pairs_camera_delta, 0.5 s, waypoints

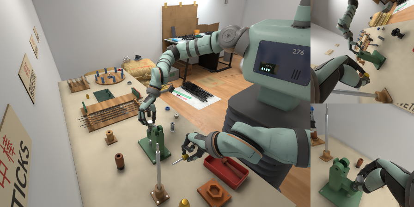R -22 80 697, 21 95 25, -86 30 -41, 16, tips 12 25 105, 18 52 106, 3 54 105. L 100 163 514, -32 79 52, 51 61 -61, 4, tips 13 -28 104, 13 -52 105, 5 -38 52. Camera 578, -4 -85 -53

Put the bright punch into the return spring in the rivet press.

R: position x=+1 y=+2 z=+1 rotation rx=-0.5 ry=+0.0 rz=-0.5 grip=-14 thumb thumb_x=+2 thumb_y=+8 thumb_z=-2 index index_x=-1 index_y=-5 index_z=-2 middle middle_x=+0 middle_y=-3 middle_z=-1 | L: position x=+1 y=+0 z=-1 rotation rx=+0.0 ry=+0.3 rz=+0.4 grip=-4 thumb thumb_x=+1 thumb_y=-8 thumb_z=-2 index index_x=+1 index_y=+7 index_z=-2 middle middle_x=+0 middle_y=+0 middle_z=+0
